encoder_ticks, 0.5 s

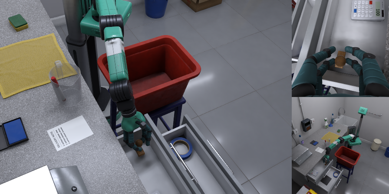R joints 63 69 40 20 46 49, 472 -668 845, 42 -27 -87, -54 -84 0, 22, tips 19 -19 147, 18 19 146, -18 20 147, -18 -21 147. Torso joints 735. Camera 618 -1285 1911, -14 62 -77, 96 28 5
2764,2838,2498,2279,2576,2609,22,19,-19,147,18,19,146,-18,20,147,-18,-21,147,735

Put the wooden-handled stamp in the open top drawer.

2764,2847,2508,2285,2558,2599,22,19,-19,147,18,20,146,-18,4,141,-18,-4,141,735
